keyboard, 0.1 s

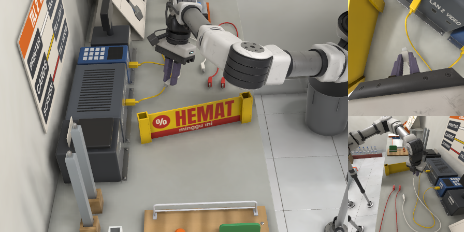R -58 972 1187, -20 95 -24, -75 1 66, 16. Base. Camera 1049, -3 69 73, 100 5 0

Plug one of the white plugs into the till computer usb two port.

> a5 s10 e4 x7
